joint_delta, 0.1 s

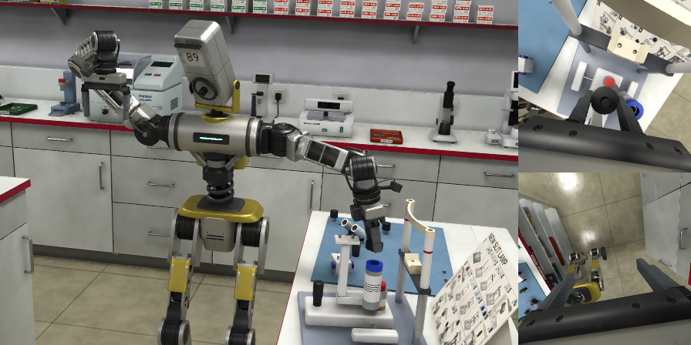R joints -5 132 43 103 -39 106 -140, 301 -269 483, 0 0 -100, 0 -100 0, 110. L joints 77 60 -58 66 -118 111 105, 473 527 234, -8 21 -97, 95 30 -1, 44. Torso joints 415. Base. Camera 2003 475 846, -95 -16 -28, -18 98 4

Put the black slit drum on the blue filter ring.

L565414474363442477403490 B500500500
